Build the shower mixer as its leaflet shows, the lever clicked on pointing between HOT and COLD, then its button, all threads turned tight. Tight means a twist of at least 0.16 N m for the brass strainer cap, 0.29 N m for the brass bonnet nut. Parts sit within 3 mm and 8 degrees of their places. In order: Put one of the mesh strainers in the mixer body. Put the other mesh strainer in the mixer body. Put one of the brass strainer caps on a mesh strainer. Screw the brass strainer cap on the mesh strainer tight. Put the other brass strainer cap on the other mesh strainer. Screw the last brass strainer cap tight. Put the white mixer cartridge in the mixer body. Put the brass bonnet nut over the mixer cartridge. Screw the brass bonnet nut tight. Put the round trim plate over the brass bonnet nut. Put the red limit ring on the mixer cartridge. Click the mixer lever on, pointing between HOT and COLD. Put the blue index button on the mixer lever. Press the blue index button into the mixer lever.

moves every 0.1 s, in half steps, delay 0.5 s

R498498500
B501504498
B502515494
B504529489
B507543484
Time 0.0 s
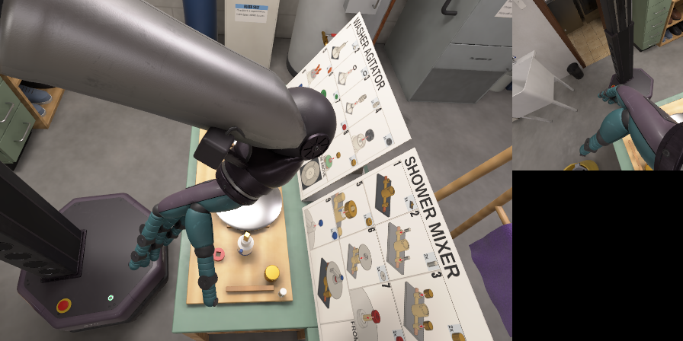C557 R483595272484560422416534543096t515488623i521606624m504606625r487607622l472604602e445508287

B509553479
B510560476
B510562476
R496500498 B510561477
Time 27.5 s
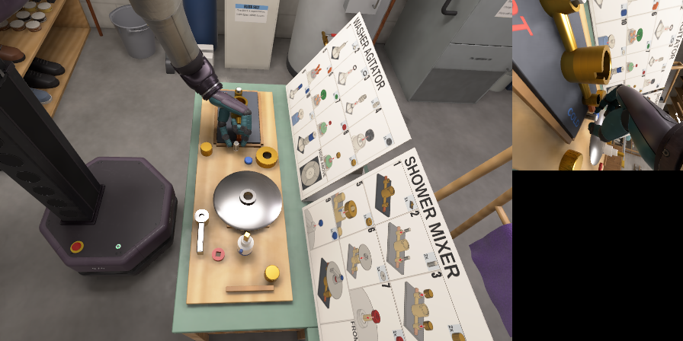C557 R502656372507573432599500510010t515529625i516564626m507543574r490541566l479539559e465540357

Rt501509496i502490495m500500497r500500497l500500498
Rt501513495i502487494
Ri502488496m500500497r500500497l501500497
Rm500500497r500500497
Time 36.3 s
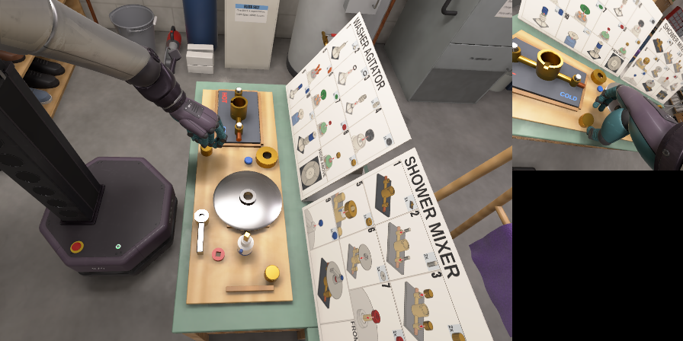C557 R482649368500600500598500478041t515519624i524575625m507575625r490540566l478540559e431532316

R498536500
R496534500
R498530500e498530500
R498524500e498524500
Re498516500
hold
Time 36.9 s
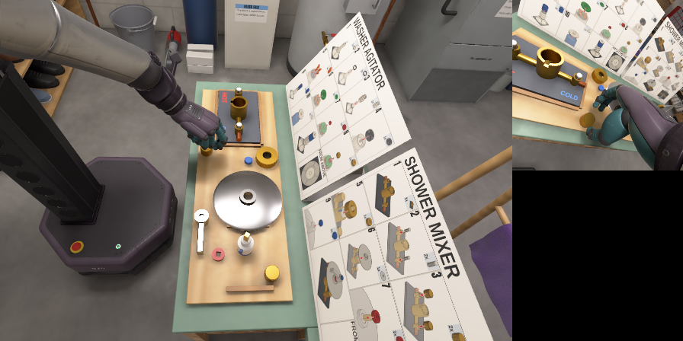C557 R482652368500600500598500478041t515519624i524575625m507575625r490540567l479539560e432535317

hold
hold
Rt500501500i500499500m500499500
Rt500505500i500495500m500495500
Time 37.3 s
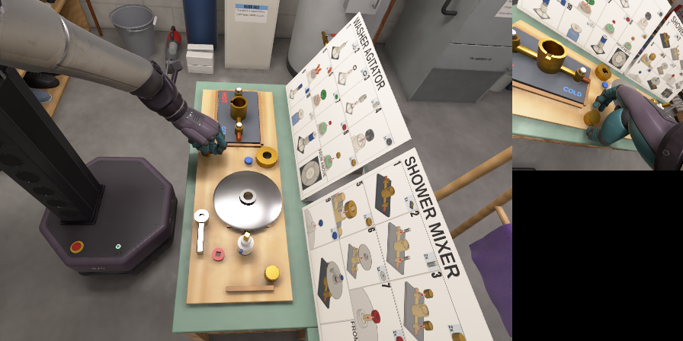C557 R482657368500600500598500478041t515519624i524575625m507575625r490540567l479539560e432539317

hold
Rt500505500i500495500m500495500
Rt500504500i500495500m500495500
Rt500504500i500495500m500495500
Rt500504500i500495500m500495500
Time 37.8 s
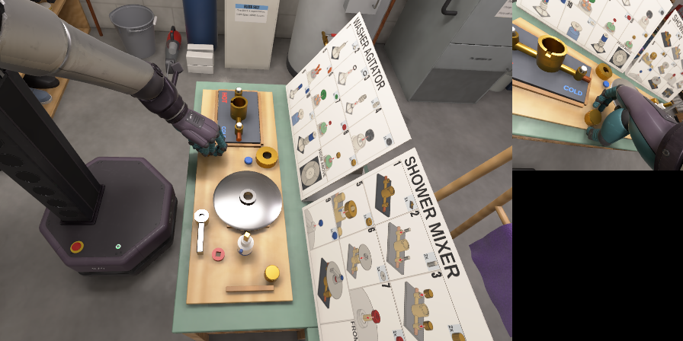C557 R482658368500600500598500478040t515519624i524574625m507574625r490540567l479539560e432540317

Rt500499500i500499500m500495500
Rt500504499i499497499m500499499r500500499
Rt501512497i499494498m499496498r500500497l500500498
Rt502519495i499492498m499495497l501500497
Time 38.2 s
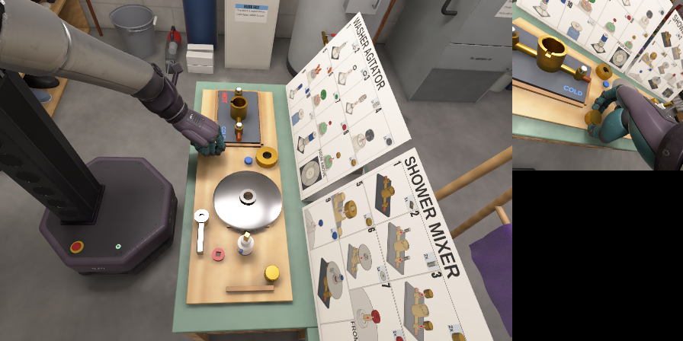C557 R482658368500600500598500478028t515525624i524568625m507567625r490540567l479539560e432540317

Rt501514496i499494498m500495498r500500497
Ri499493498r500500497l501500497
Rt501513497i499492498m500494498r500500497
Rr500500497l500500497
Rt501514497r500500497
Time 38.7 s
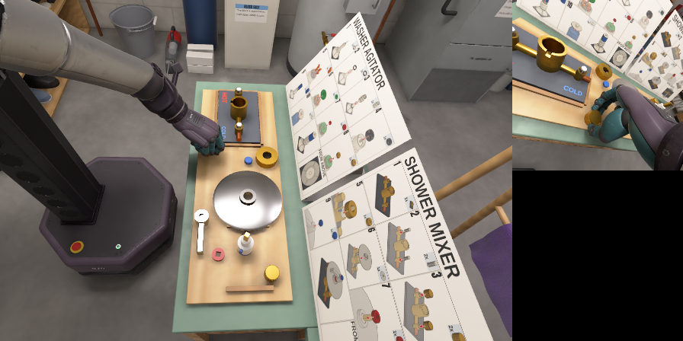C557 R482658368500600500598500478025t515525624i524566625m506565625r490540566l479539559e432540317

Rl500500498
Rt501515496r500501497l500501498
hold
R498496502500498500500t502516496i498491498m500493498
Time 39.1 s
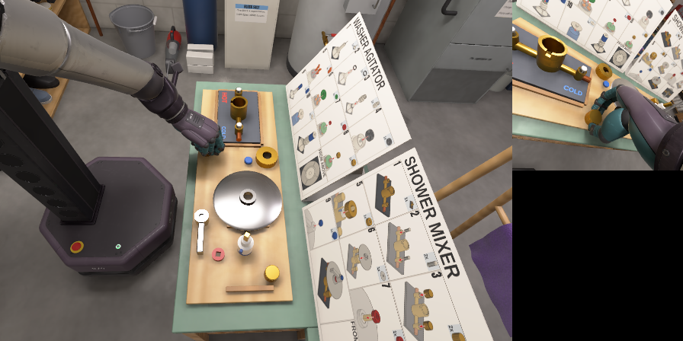C557 R482658368500600500598500478024t515527624i524566625m506565625r490540562l479539556e432540317

R501484508500492500500r499501499l500501499
R504470516500482500500m500493497
R509460527500462500500t502517495r500501499l500501499e513448505
R514458539500440500500i499490497m500492497r500501499l500501499e513438507
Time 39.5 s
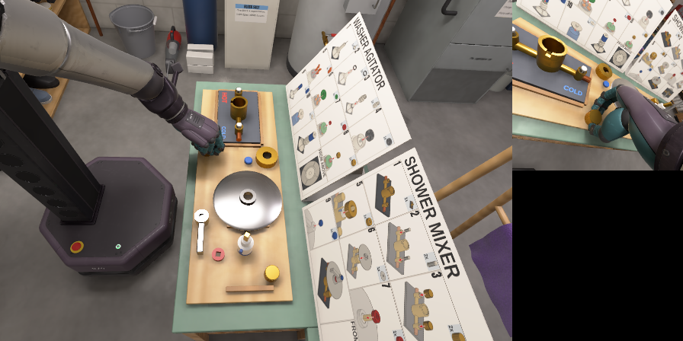C557 R482658368500600500598500478023t515527624i524566625m506564625r490540559l479539553e432540317

R517458547500424500500r500502499e513434509
R519458552500414500500t502518495e518438516
R519460552500410500500
R519462552500408500500
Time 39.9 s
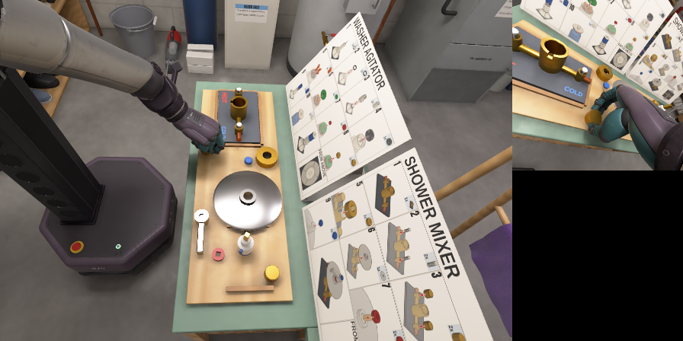C557 R482656368500600500598500481023t515527624i523566626m506564625r490541557l478541552e432538317

R519466552500408500500
R517468552500408500500
R517470552500408500500
R519470550500408500500
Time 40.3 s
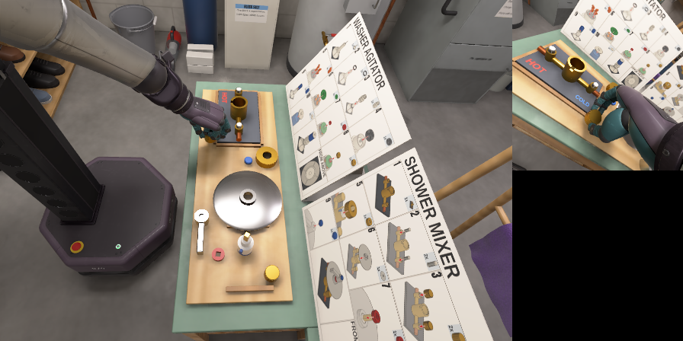C557 R485650375500600500599500515023t515527624i524565626m507564625r490543556l478542551e435529319

R519472550500410500500
R519474552500410500500
R519474552500410500500e540522532
R519476552500408500500e549522543
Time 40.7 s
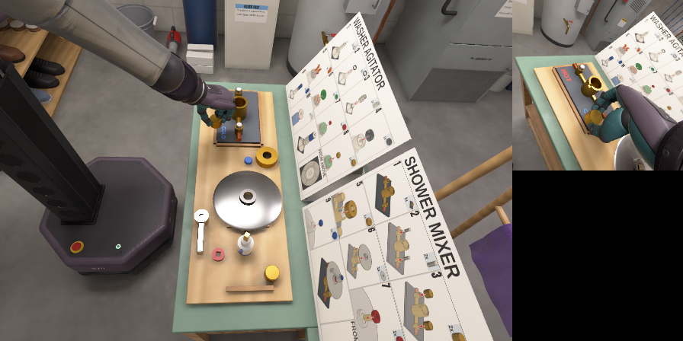C557 R488645383500600500580500560023t515527624i524565626m507564625r490543556l478542551e438522322

R519478552500408502500
R520480554502410502500
R520480554500410502500
R520482556500410500500
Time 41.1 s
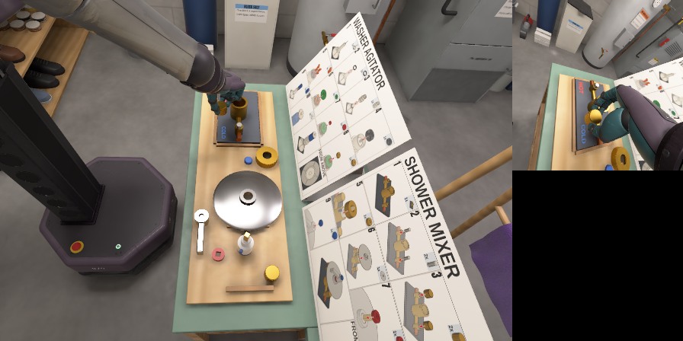C557 R491641391500600500543500590023t515527624i524565626m507564625r490543556l478542551e441522325

R520486556500408500500
R520490556500408500500
R520498556500408502500
R520506556500410502500
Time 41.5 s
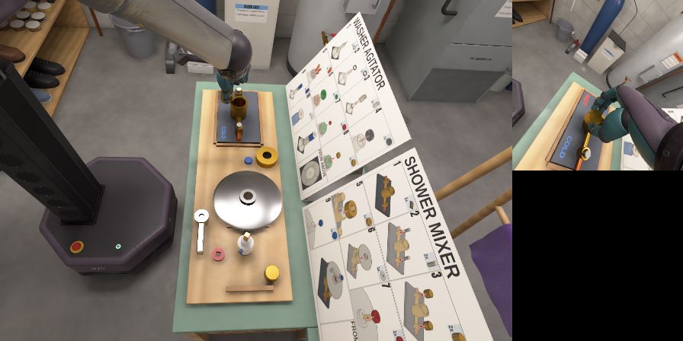C557 R495638399500600500496500600023t515527624i524565626m507564625r490543556l478542551e449526332

R517518550500414500500
R515528545500420500500
R509536531500438500500
R506536519498458500500
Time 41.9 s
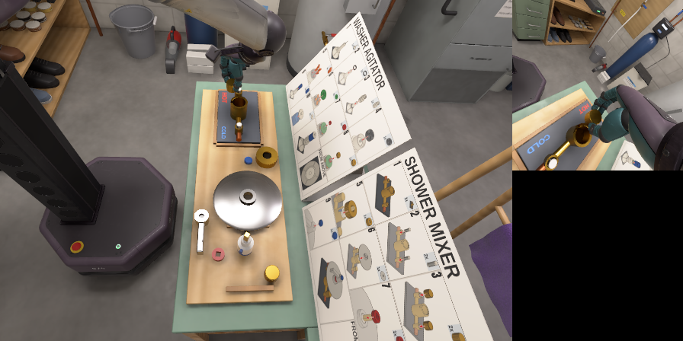C557 R498636407501600500449500586023t515527624i524565626m507564625r490543556l478542551e459530344

R501528508498476500500
hold
hold
hold
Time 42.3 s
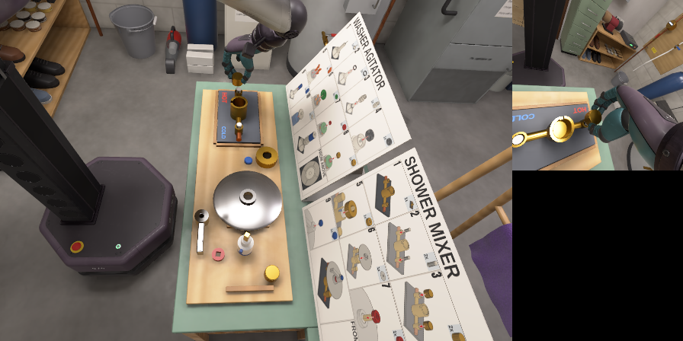C557 R501638415500600501416500554023t515527624i524565626m507564625r490543556l478542551e467537362

hold
R498502498
R498508498
R496512498
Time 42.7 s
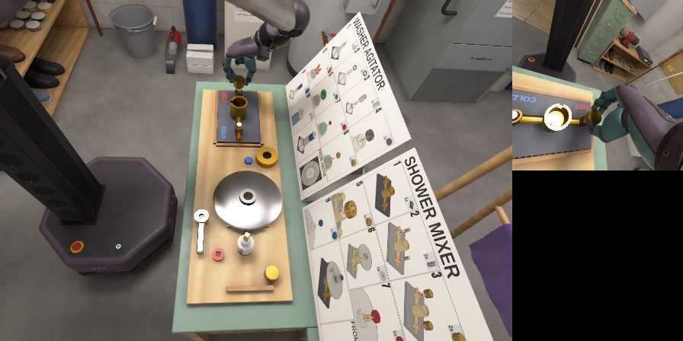C557 R502643418500600500407500538023t515527624i524565626m507564625r490543556l478542551e469542371

R496514498
R496516500
R498516498
R498520498
R500522498
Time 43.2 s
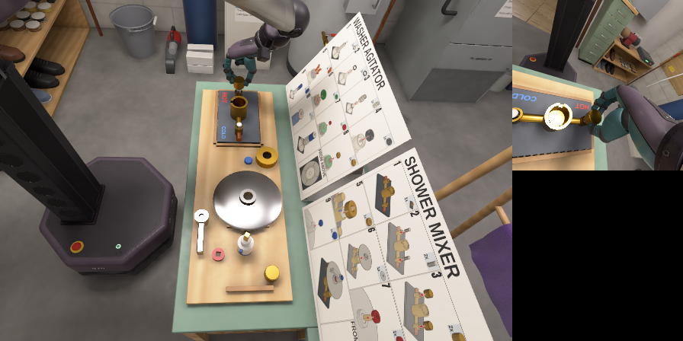C557 R502643418500600500407500537023t515527624i524565626m507564625r490543556l478542551e469542371

R498518498
hold
hold
hold
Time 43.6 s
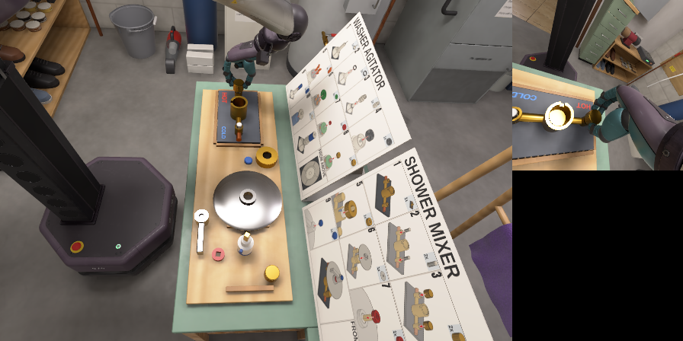C557 R502646418500600500407500537023t515527624i524565626m507564625r490543556l478542551e469544372

R498500500500516500500t503521493i498489496m499491496
R498500500500536500500t503524492i498487496m499490496
R500500500500574498500t503525492e480496426
R500500500502608498500m500490496
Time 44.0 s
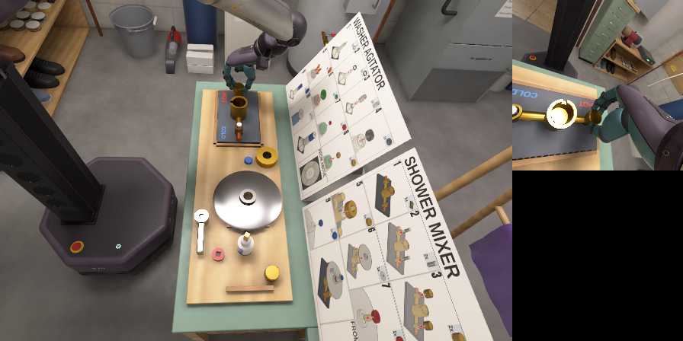C557 R502649418500600500407500537023t515527624i524565625m507564625r490543556l478542551e469546373

R500500498502634498500
R500500498502646500500
R500500498502652500500
R500500498502654500500
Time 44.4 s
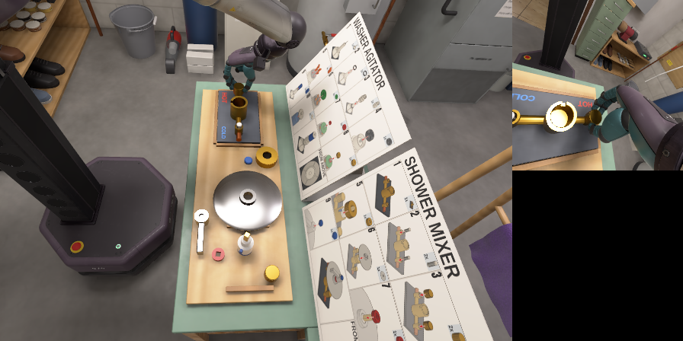C557 R502649418500600499411500546022t515527624i524565625m506564625r490543556l478542551e469546372

R498500498502654500500
R498500500502654500500
R498500500502654500500
R498500500502656498500e539420586
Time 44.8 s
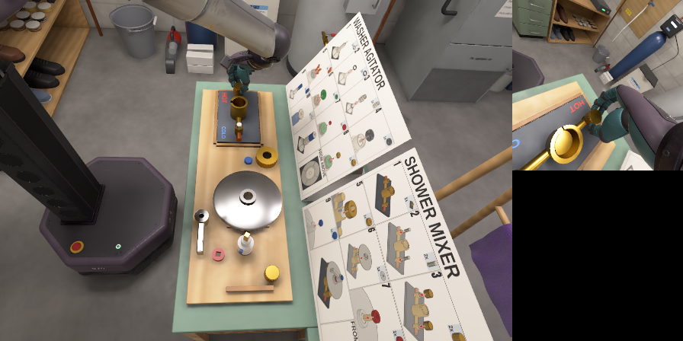C557 R503649418500600499459501591022t515527624i524565625m506563625r490543556l478542551e464543355

R498500498502656498500
R498500496500656498500t507527491i498491497m499492497e542468610
R497500494498654498500
R495500494496654498500e533514603
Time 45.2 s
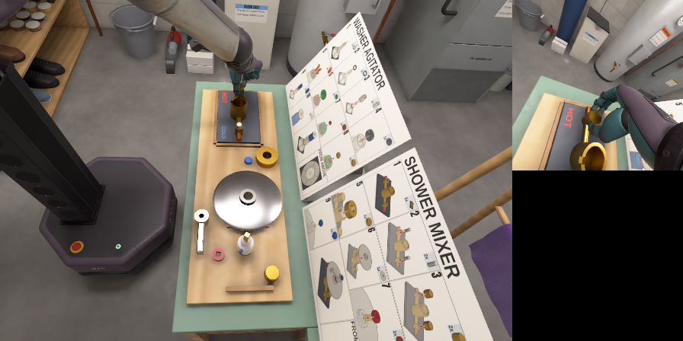C557 R503649418499600499537501593022t514526624i524564625m506563624r490543556l478542551e459533345

R496500496494652501500
R494500497496652500500e522548580
R494500499496654502500
R494500501498654502500
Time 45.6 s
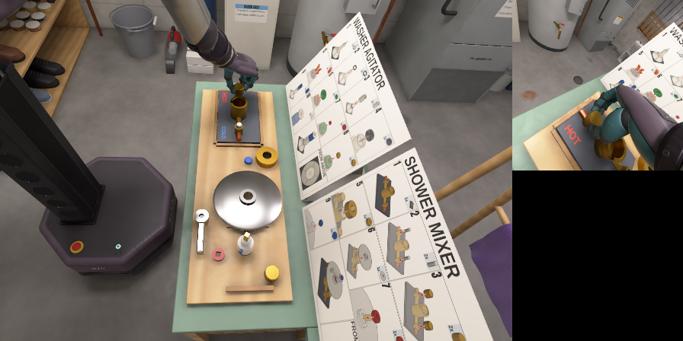C557 R503649418499600502593500537022t512525624i524562625m506562624r490543556l478542551e465522358

R494500501498654502500e510578555
R494500503498654502500
R494500503498654502500t507527491i498489496
R496500502498654502500
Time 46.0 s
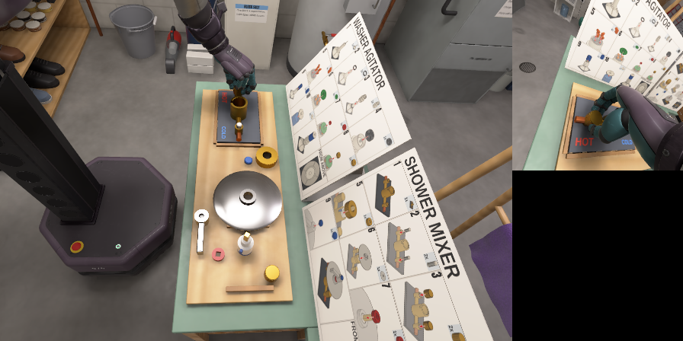C557 R503649417501600502591500459022t513526624i524563625m505563624r490543556l478542551e469526372

R496500502500654502500
R496500502500654500500
R498500502500654500500
R498500502500654500500
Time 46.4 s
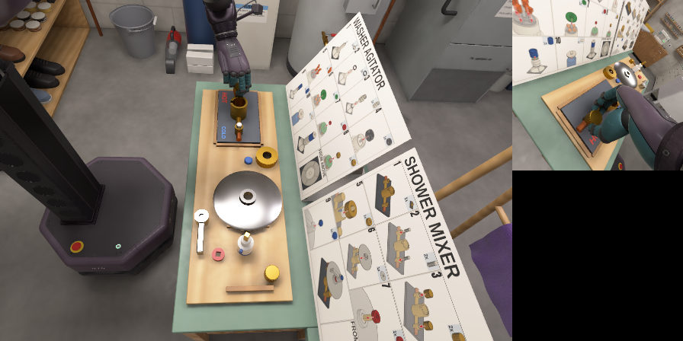C557 R502649417501600501533500406022t514526624i524564625m505563625r490543556l478542551e471536380

R500500500502654502500t503525492i498486496
R500500500502650502500
R500500498502634502500
R500500500500612500500
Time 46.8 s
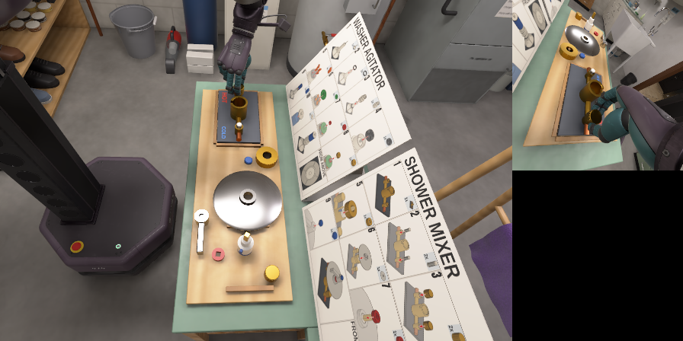C557 R502649418501600500454500411022t516527624i523565625m505563625r490543556l478542551e471546384

R498500500500576500500
hold
R498500498502518500500
hold
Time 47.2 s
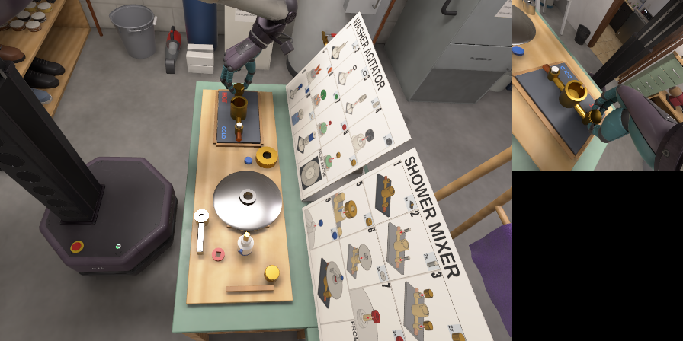C557 R502649418500600500404500471022t516527624i523565625m505563625r490543556l478542551e469554381

Rt502525491
hold
Rt501519494i499490497m501493497
Rt501507499i500496499m500498499
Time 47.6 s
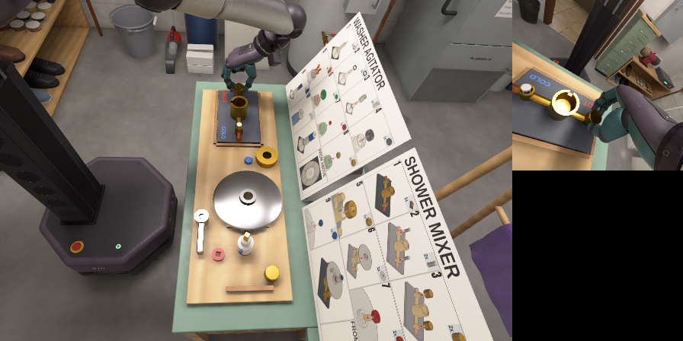C557 R502649418500600499401500511022t516527624i523565625m505563625r490543556l478542551e467557374

Rt500499500i500501500m500501500
R498500498500498500500t500497500i499503500m499503500
R498500498500496500500t500496500i499505500m500505500
R498494498500488500500t500492500i500509500m500510500r500498504l500499504
R498486498500482500500t500494500i500507500r500499503l500499503
R500478498500470500500t500497500i500503500r500498507l501498505
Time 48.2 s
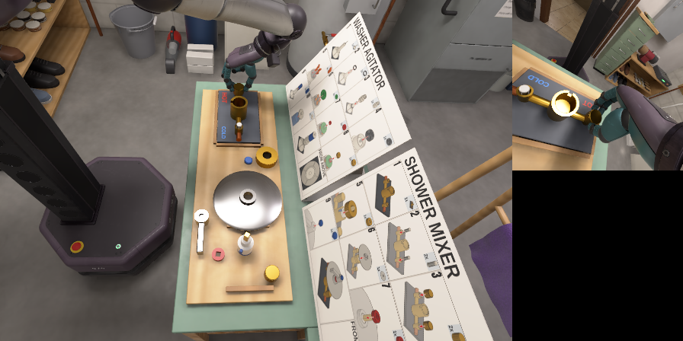C557 R502649418500600500401500512023t516526624i524565625m506564625r490543556l478542551e467557373

R500476496500454500500m501501500r500500504l500500503
R500482496500424500500t500501500r500500504l500500503
R500488498500392500500r500500502l500500503
R498494498500368500500r500500502l500500502
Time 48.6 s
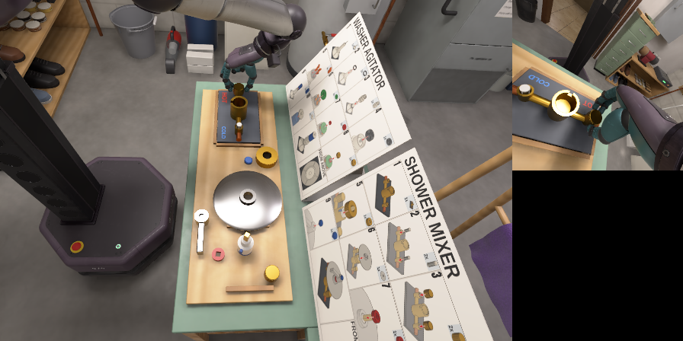C557 R502650418500600500401500510034t516521625i523571625m505569625r490542557l478541551e467557373

R498496500500356500500l501500501e510462539
R500496498498352500500r500499501l501500501
R500498500498352500500r500499501
R500498500498352498500r500499501l500499501
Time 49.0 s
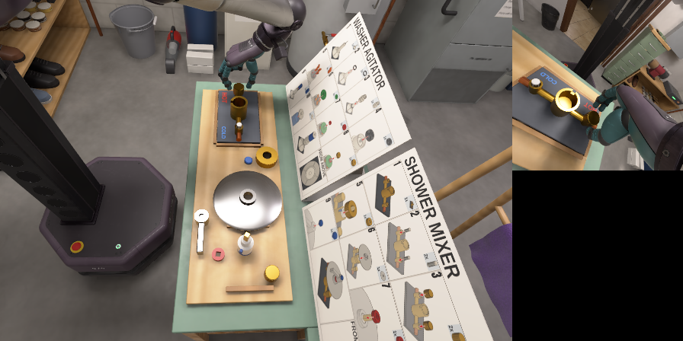C557 R502647417500600500401500489041t516518624i523574625m506574625r490541563l478540556e468555376

R498498500500350500500
R496498498500350500500
R496498498498350500500e501430472
R496498498498352500500
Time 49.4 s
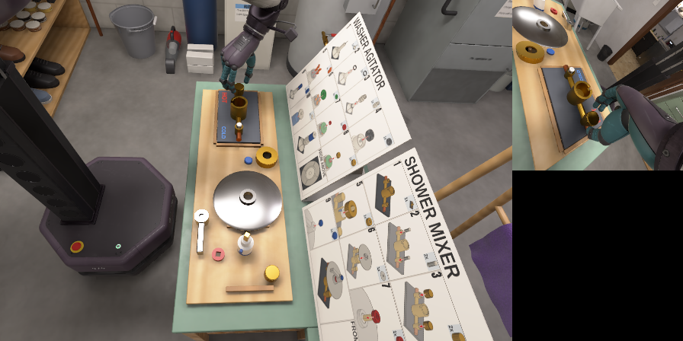C557 R502646417500600501433501426040t516519624i523574625m506574625r490541565l479540559e470549383

R494498501500352500500
R494498501500352500500e488432447
R494498501500350500500
R494498499500350500500
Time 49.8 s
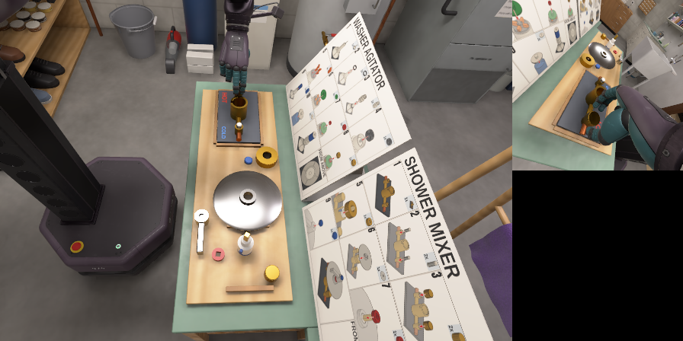C557 R503646418500600501505501400040t516519624i523574625m506574625r490540566l478539560e471539382

R494498499500350500500e476452424
R492498499502352500500
R492498499502352500500
R492500497502350500500
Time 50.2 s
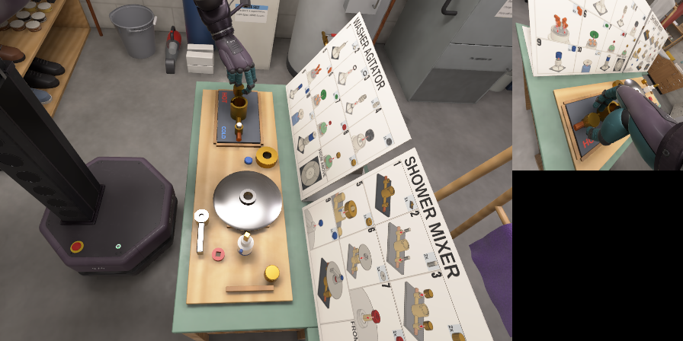C557 R503646418500600500575500434040t516519624i523574625m506574625r490540566l478539560e470528377

R495500494500350500500
R497500492500350500500
R499500488500352500500e461582410
R501498486500352500500e476592444
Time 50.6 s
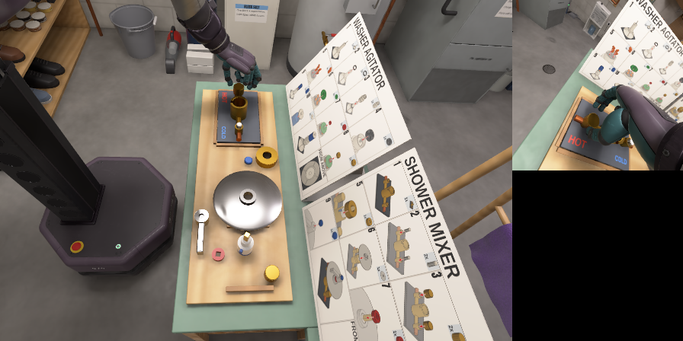C557 R503646418500600500600500507040t516519624i523574625m506574625r490540566l478539560e467520367

R503498488502352500500
R505496491502352500500
R503496494502352500500
R504496498502352502500
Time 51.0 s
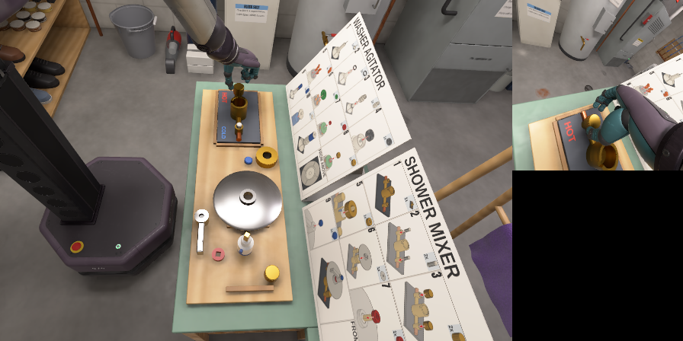C557 R502646419500600500565500576040t516519624i523574625m506574625r490540566l478539560e462522352

R502496500500352502500
R502496502500352502500
R502496502500352502500
R502496502498352502500
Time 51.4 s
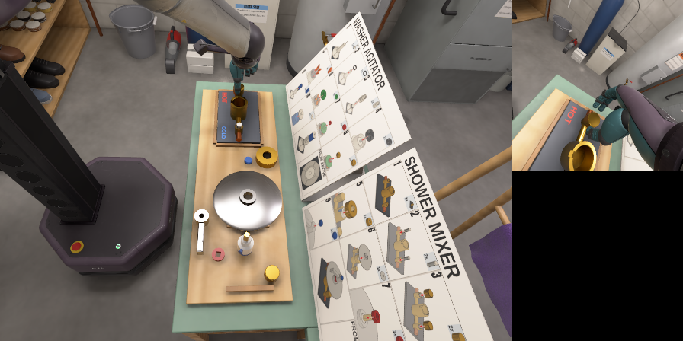C557 R501646418501600499491501600040t516519624i523574625m506574625r490540566l478539560e460535346

R502496504498354502500
R500496504498370502500
R500496504498392502500
R502498502498428502500
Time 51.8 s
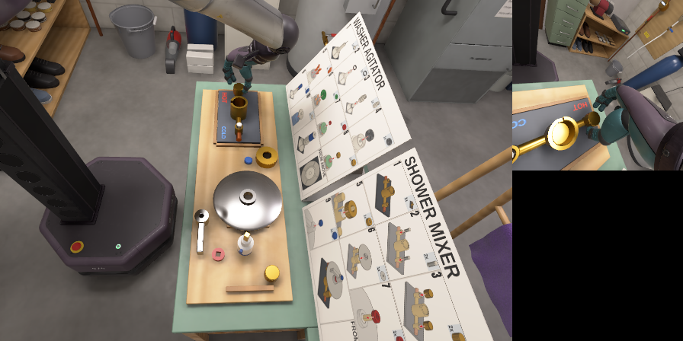C557 R502646417501600500423501563040t516519624i523574625m506574625r490540566l478539560e467542362

R500498502
R500498500500484500500
hold
hold
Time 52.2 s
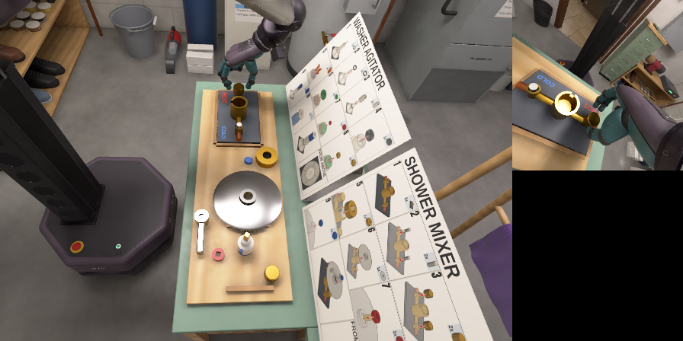C557 R502646417501600500400501491040t516519624i523574625m506574625r490540566l478539560e471543381

hold
R498508500t499505500i500495500m500496501
R498514500
R498518498500502500500t500505500i500495500m500495500
